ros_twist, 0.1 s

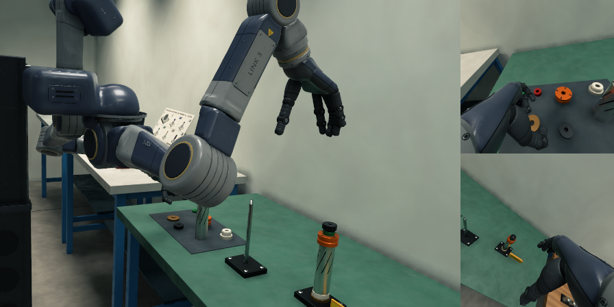R 374 -459 463, 0 0 -100, 100 0 0, 96, tips 15 -12 123, 21 106 124, 4 106 125, -13 107 122, -28 104 102. L 462 264 82, 14 -41 -90, -95 -31 -1, 37, tips 16 -11 114, 15 -82 113, 6 -44 75, -10 -40 66, -22 -39 60. Base. Camera -160 -1034 549, 53 83 -19, 85 -53 8

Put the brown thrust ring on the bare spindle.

right_twist: {linear: {x: 0.000, y: 0.000, z: 0.000}, angular: {x: 0.00, y: 0.00, z: 0.00}}
right_gripper: {position: 0.096}
right_thumb: {thumb_x: 0.000, thumb_y: 0.000, thumb_z: 0.000}
right_index: {index_x: 0.000, index_y: 0.000, index_z: 0.000}
right_middle: {middle_x: 0.000, middle_y: 0.000, middle_z: 0.000}
right_ring: {ring_x: 0.000, ring_y: 0.000, ring_z: 0.000}
right_little: {little_x: 0.000, little_y: 0.000, little_z: 0.000}
left_twist: {linear: {x: 0.008, y: 0.107, z: -0.188}, angular: {x: -0.16, y: -0.04, z: 0.06}}
left_gripper: {position: 0.033}
left_thumb: {thumb_x: 0.009, thumb_y: 0.003, thumb_z: 0.043}
left_index: {index_x: -0.001, index_y: 0.015, index_z: 0.022}
left_middle: {middle_x: 0.000, middle_y: 0.000, middle_z: 0.000}
left_ring: {ring_x: 0.000, ring_y: 0.000, ring_z: 0.000}
left_little: {little_x: 0.000, little_y: 0.000, little_z: 0.000}
cmd_vel: {linear: {x: 0.000, y: 0.000}, angular: {z: 0.00}}
